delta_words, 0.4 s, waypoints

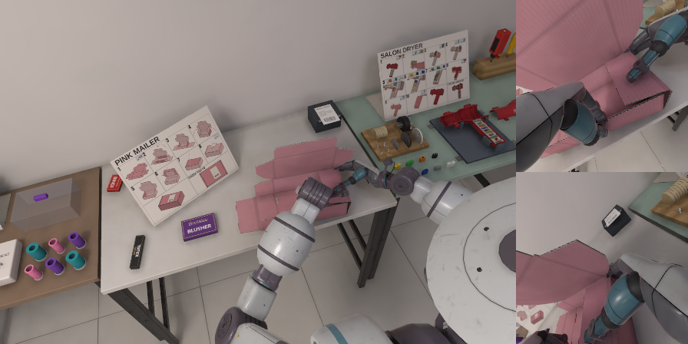R 170 1094 852, -96 26 -14, -5 31 95, 115, tips 23 -9 153, 29 127 154, 6 126 154. L 66 1116 723, 2 99 -13, 27 -13 -95, 0, tips 21 -47 153, 30 -63 155, 6 -66 153. Base. Camera 2029, -8 77 64, 99 11 0

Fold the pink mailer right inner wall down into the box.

R left 4 down 4 near 3 tipaway 3 cw 2 close 1t497499500i500497501m500500500 L down 11 near 1 tipnear 1 open 1t505469486i498521490m501507497 B500500500
